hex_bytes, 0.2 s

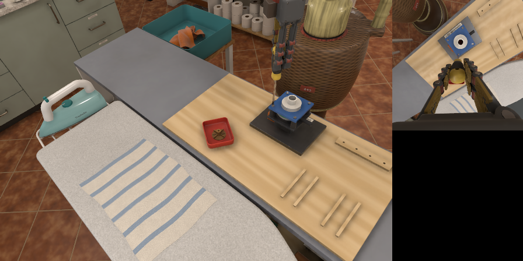R 169 455 634, 1 100 0, 19 0 -98, 31. Camera 747, -9 75 66, 99 12 0

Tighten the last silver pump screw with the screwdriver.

7F87F17FF7EE7F8276D60
